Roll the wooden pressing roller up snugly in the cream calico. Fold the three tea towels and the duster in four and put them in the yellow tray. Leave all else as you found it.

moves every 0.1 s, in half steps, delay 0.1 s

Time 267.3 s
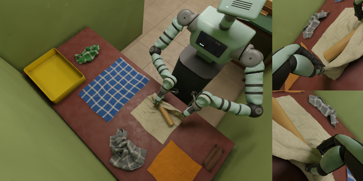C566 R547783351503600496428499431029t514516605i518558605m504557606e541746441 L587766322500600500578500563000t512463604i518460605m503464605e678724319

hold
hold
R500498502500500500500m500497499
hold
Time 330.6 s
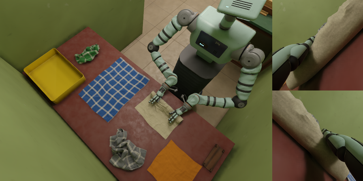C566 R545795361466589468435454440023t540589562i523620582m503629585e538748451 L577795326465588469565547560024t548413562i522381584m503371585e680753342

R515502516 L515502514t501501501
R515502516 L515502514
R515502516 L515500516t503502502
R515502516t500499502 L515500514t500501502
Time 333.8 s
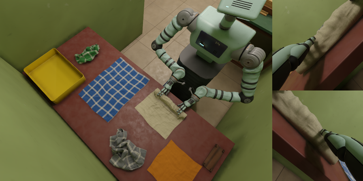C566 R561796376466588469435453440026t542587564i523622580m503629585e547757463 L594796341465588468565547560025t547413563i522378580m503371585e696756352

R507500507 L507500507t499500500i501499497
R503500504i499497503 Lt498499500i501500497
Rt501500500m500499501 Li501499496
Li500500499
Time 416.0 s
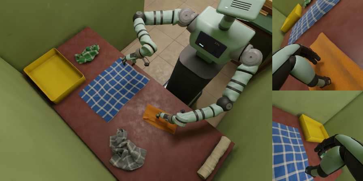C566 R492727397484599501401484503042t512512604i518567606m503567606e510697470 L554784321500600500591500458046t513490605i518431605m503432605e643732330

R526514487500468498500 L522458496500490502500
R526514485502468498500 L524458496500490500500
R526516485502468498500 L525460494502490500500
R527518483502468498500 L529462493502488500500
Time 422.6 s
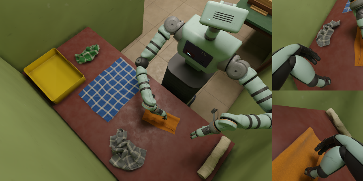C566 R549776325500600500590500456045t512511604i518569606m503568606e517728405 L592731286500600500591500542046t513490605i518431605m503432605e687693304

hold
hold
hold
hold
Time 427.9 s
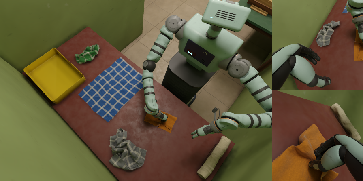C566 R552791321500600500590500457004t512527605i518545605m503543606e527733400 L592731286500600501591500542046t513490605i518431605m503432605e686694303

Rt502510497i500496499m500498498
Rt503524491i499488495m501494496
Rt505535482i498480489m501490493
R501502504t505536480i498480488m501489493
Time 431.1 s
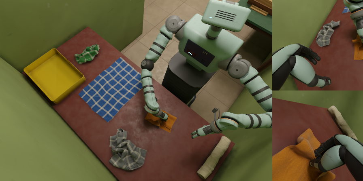C566 R552783321501600501590500456000t512530604i518543604m503543605e524731400 L592731286500600501591500542046t513490605i518431605m503432605e686694303

R500434502
R500434502
R500434502
R498434502500504500500
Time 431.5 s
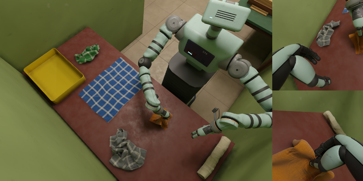C566 R552767321500600500590500456000t512530604i518543604m503543605e518724400 L592731286500600501591500542046t513490605i518431605m503432605e686694303

R496438503500514498500
R492444503500524498500
R490454504500530500500
R490464504500532500500
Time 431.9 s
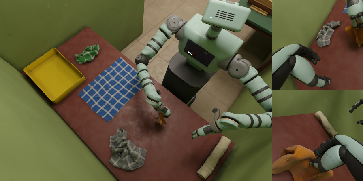C566 R551755320500600500581500442000t512530604i518543604m503543605e513719402 L592731286500600501591500542046t513490605i518431605m503432605e686694303

R490470502500532500500
R488474502500532500500
R488476502500532500500
R488476502500532500500
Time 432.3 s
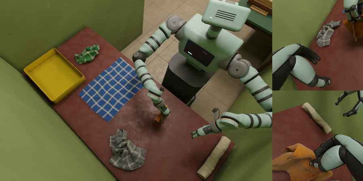C566 R548749320500600500564500423000t511530604i518543604m503543605e509716405 L592731286500600501591500542046t513490605i518431605m503432605e686694303

R489478504500532500500
R489480504500532500500
R489482504500530500500
R488482502500530500500
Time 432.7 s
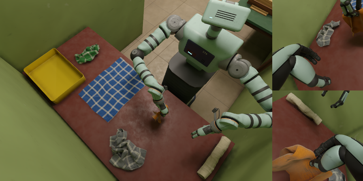C566 R546745320500600500544500410000t511530604i518543604m503543605e506713407 L592731286500600501591500542046t513490605i518431605m503432605e686694303

R488484502500532500500
R487486504500532500500
R487486504500532500500
R489486504500532500500
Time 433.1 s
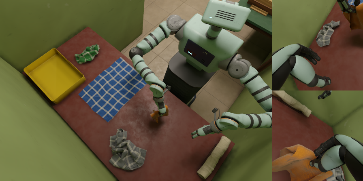C566 R543743320501600500523500403000t511530604i518543604m503543606e504711408 L592731286500600501591500542046t513490605i518431605m503432605e686694303

R489486504500532500500
R487486504500532500500m502486492
R487488504500532502500
R489488504500532502500
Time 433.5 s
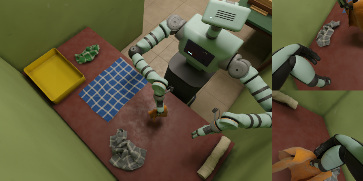C566 R540741321501600500499500400000t511531604i518542604m503543606e503708408 L592731286500600501591500542046t513490605i518431605m503432605e686694303

R489488504500532500500
R489490506500532500500
R489490506500530500500
R489490506500530500500i498479488
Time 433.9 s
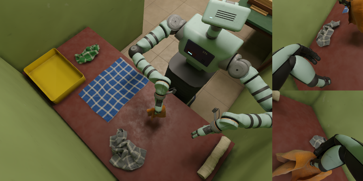C566 R537739321500600500474501403000t511531604i518543604m503544606e503705407 L592731286500600501591500542046t513490605i518431605m503432605e686694303

R489492506500532500500
R489492506500532500500
R489490506500532500500t507535480
R489492508500532502500
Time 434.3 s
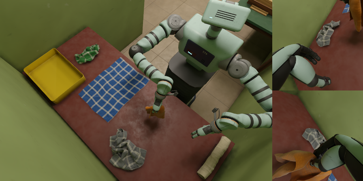C566 R535738322501600500452501412000t511531604i518542604m503544606e504702405 L592731286500600501591500542046t513490605i518431605m503432605e686694303

R491492508500528502500
R491494506500524500500m501485491
R493496505500520500500
R497496505500514500500
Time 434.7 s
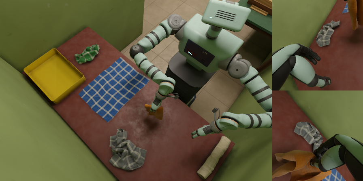C566 R533737322500600500435501424000t511531604i518542604m504544606e505699403 L592731286500600501591500542046t513490605i518431605m503432605e686694303

hold
R501496504
hold
hold
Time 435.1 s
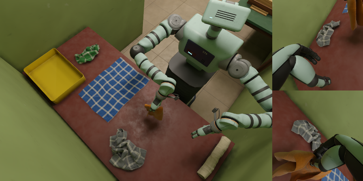C566 R532737323500600500431500427000t511531604i518542604m504544606e506698402 L592731286500600501591500542046t513490605i518431605m503432605e686694303

hold
hold
hold
hold
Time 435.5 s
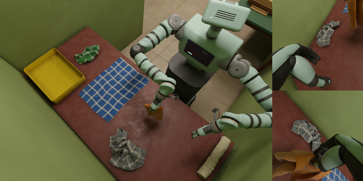C566 R532737323500600500432500427000t511531604i518542604m504544606e506698402 L592731286500600501591500542046t513490605i518431605m503432605e686694303

B500495500
B500487500
B500478500
B501469500
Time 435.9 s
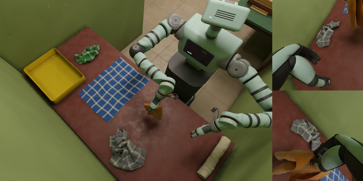C566 R531737324500600501432500427000t511531604i518542604m504544606e504698404 L590731288500600501591500542046t513490605i518431605m503432605e684694305

B501461500
B501454500
B501448500
B501443500
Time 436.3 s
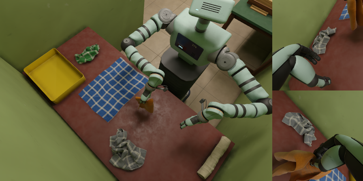C566 R516737337500600500432501427000t511531604i518542604m504544606e491698415 L575731301500600501591500542046t513490605i518431605m503432605e672694316

B501439500
B501436500
B501433500
B501432500
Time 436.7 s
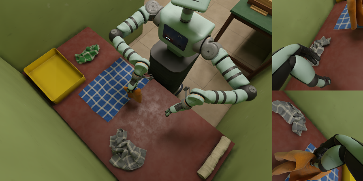C566 R496737356500600500432501427000t511531604i518542604m504544606e472698433 L555731319500600501591500542046t513490605i518431605m503432605e652694334

B501432500
B501432500
B501435499
B500439499
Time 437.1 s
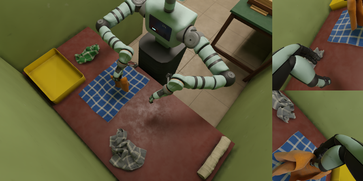C566 R473737377500600500432501427000t511531604i518542604m504544606e449698453 L532731340500600501591500542046t513490605i518431605m503432605e630694355

B500443500
B501449500
B501455500
B501463500
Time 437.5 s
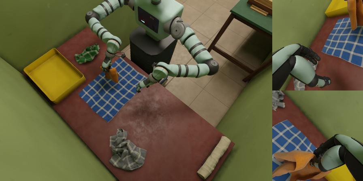C566 R453737395501600500431500427000t511531604i518542604m504544606e427698474 L512731359500600500591500542046t513490605i518431605m503432605e607694375

B501470500
B500478500
B500487500
hold
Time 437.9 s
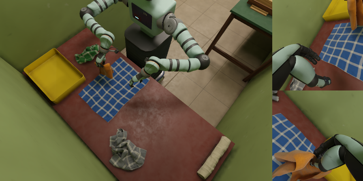C566 R445737402501600500431501427000t511531604i518542604m504544606e419698481 L504731366500600500591500542046t513490605i518431605m503432605e600694382

hold
hold
hold
hold
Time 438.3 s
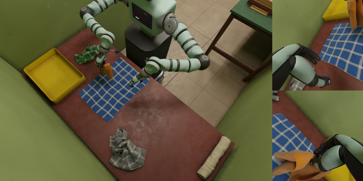C566 R446737401500600501431501427000t511531604i518542604m504544606e419698481 L505731364500600501591500542046t513490605i518431605m503432605e599694382

hold
hold
hold
hold
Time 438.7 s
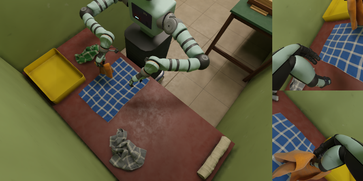C566 R446737402500600500431501427000t511531604i518542604m504544606e419698481 L505731365500600501591500541046t513490605i518431605m503432605e599694382

hold
hold
hold
hold
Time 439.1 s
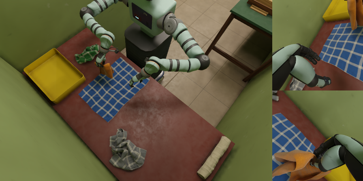C566 R446737401500600500431501427000t511531604i518542604m504544606e419698481 L505731365500600501591500542046t513490605i518431605m503432605e599694382

hold
hold
hold
hold
R486494502498500500500 L493496507
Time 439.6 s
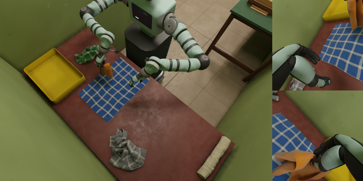C566 R446737401500600500431501427000t511531604i518542604m504544606e419698481 L505731365500600501591500542046t513490605i518431605m503432605e599694382

R472492501496500503500 L486498513498502502500
R454492502497500505500 L475498519498504502500
R437490501495500505500 L467498522498506502500
R425488501493500505500 L460500527497506505500
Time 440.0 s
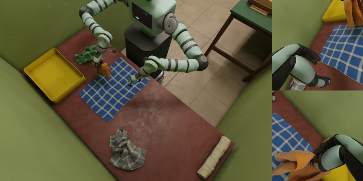C566 R440736401498600499432498427000t511531604i518542604m504544606e417698483 L502731367499600500592501540046t513490605i518431605m503432605e597696381

R417486502491500508500 L458502530497508505500
R416486505491500508500 L456500528499508504500
R416488507493500507500 L456500528499508506500
R414490509493500507500 L456502528497508507500
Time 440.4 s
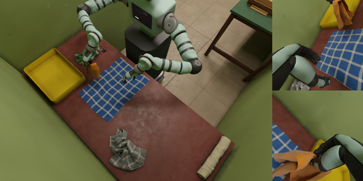C566 R422734400494600493432491427000t511531604i518542604m504544606e413699490 L492732372496600499594504535046t513490605i518431605m503432605e589701378

R415490511491500508500 L456502528497508505500
R415490513491500508500 L454502526499508504500
R415494515493500507500 L454502526499508504500
R418494516493500507500 L456502526499508506500
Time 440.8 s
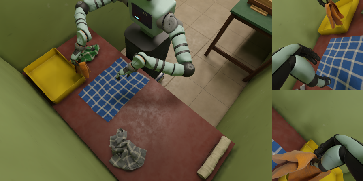C566 R400732402488598487433483428000t511531604i518542604m504544606e408700499 L481733378492600498596508528046t513490605i518431605m503432605e577707376

R418494518493502505500 L455502524499508506500
R416494519493502505500 L455504522497510507500
R416494521493500507500 L455504522497510507500
R419494522493500507500e493496519 L457504522499510506500
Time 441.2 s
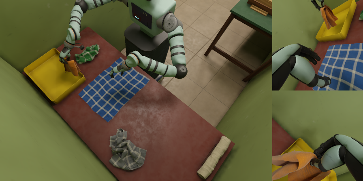C566 R383731405485597483433477429000t511531604i518542604m504544606e406700504 L471735382488599497597512522046t513490605i518431605m503432605e570711376

R419494524493500507500e495494515 L457502522499510504500
R420494528493500507500e497500515 L457502522499508504500
R420496532493500505500e496502513 L459504519499506504500
R421496534493500505500e495498509 L461504521501506504500
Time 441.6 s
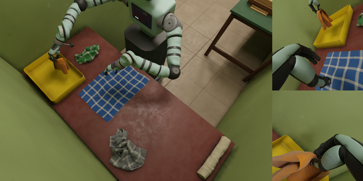C566 R364731409480596479435471430000t511531604i518542604m504544606e405699508 L461736386485599497598516515046t513490605i518431605m503432605e561714377

R423498538493500507500 L461502521500506502500
R426496541493502507500 L463502521500506502500
R429496545493502507500 L467502522500504502500
R437496544493500507500 L473502519500504500500
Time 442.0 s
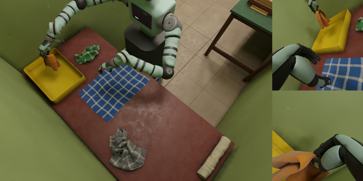C566 R344731418475593473436464432000t511532604i518542604m504544607e404700512 L451738391483598499598517510046t513490605i518431605m503432605e550717378

R446496538493500507500 L478500516
R460496529495500505500 L484498513
R477496520496500503500 L489498508
R492496512
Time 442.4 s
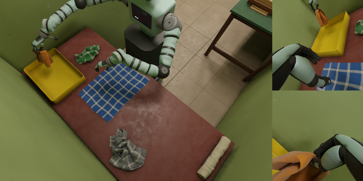C566 R333731425472591470438459434000t511532604i518542604m504544607e404700514 L446738394483599499598517509046t513490605i518431605m503432605e546717379

R501496504
hold
L502498502500502500500
L502498502
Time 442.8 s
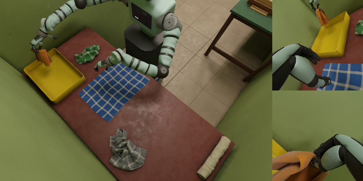C566 R331731426471591469438458434000t511532604i518542604m504544607e403700514 L445738394483599499598517509046t513490605i518431605m503432605e545717380

hold
hold
hold
R506496501
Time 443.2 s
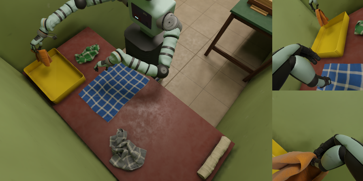C566 R331731426471591469438458434000t510532604i518542604m504545607e404700514 L445738395483599499598517508046t513490605i518431605m503432605e545717380

R508496501
R508496501
hold
hold
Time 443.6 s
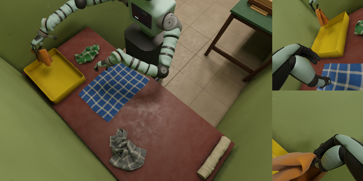C566 R332731426471591469438458434000t510532604i518542604m504545607e403700514 L445738394483599499598517508046t513490605i518431605m503432605e545717380

hold
hold
hold
hold
hold
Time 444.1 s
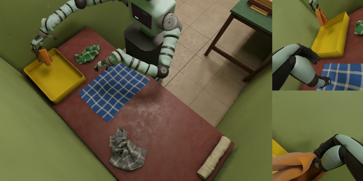C566 R332731426471591469438458434000t510532603i518542604m504545607e403700514 L445738395483599499598517508046t513490605i518431605m503432605e545717380

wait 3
R505494503 L502496502
Le496510503
R504494501e497504496 L502494502e496512499
Re496508499 Le495510495
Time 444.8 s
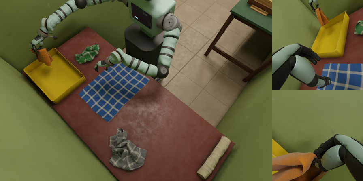C566 R332731426471591469438458434000t510532603i518542604m504545607e403700515 L445738395483599499598517508046t513490605i518431605m503432605e545719380

Re494512501 Le494510491
R504492501e492514501 Le492512489
Re490518502 Le492514487
Re488520502 L504494499498500502500e489516486
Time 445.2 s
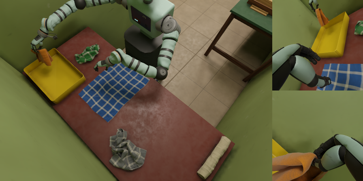C566 R332731426471591469438458434000t510532603i518542604m504545607e401703516 L445738395483599499598517508046t513490605i518431605m503432605e544721377

Re488522502 L504494501e489518484
Re488524500 Le485516482
Re488526500 Le483516483
R504492501e487528498 L502494502e483518483
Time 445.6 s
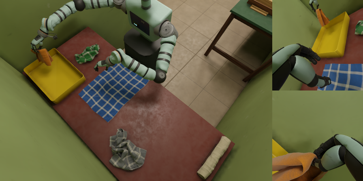C566 R332731426471591469438458434000t510532603i518542604m504545607e399707518 L445738394482598498598518508046t513490605i518431605m503432605e542724374

Re487528498 Le483518483
Re487528498 Le481518483
Re487528496 Le481518483
Re487530494 Le481518483
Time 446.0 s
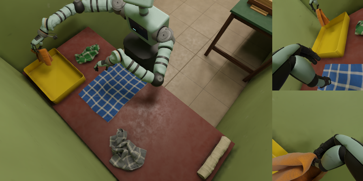C566 R332730426471591469438458434000t510532603i518542604m504545607e396713519 L445738395482598498598518508046t513490605i518431605m503432605e539728370

Re486532492 Le481518483
Re486532492 Le481518483
R502496502e488530492 Le481516485
Re490528490 L502498502e484516489
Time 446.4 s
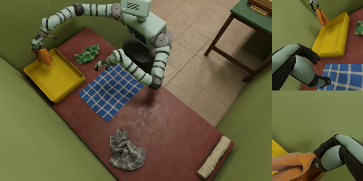C566 R332730426471591469438458434000t510532603i518542604m504545607e393720519 L445738395482598498598518508046t513490605i518431605m503432605e535731366

R504496501e492524489 Le486514490
Re492520489 L504498501e486514492
Re494520489 Le489514494
R502500500 L502500500
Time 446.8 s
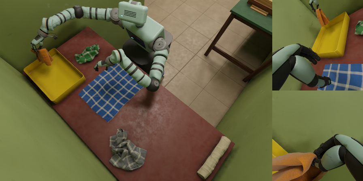C566 R332730426471591469438458434000t510532603i518542604m504545607e391726518 L446738395482598498598518508046t513490605i518431605m503432605e532734363

Re496512490 Le493508497
hold
hold
L502496500
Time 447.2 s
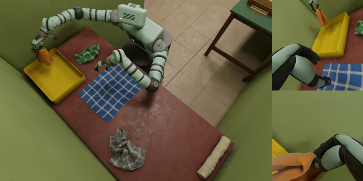C566 R332730426471591469438458434000t510532603i518542604m504545607e390727518 L445738395482598498598518508046t513490605i518431605m503432605e531735363

hold
hold
hold
hold
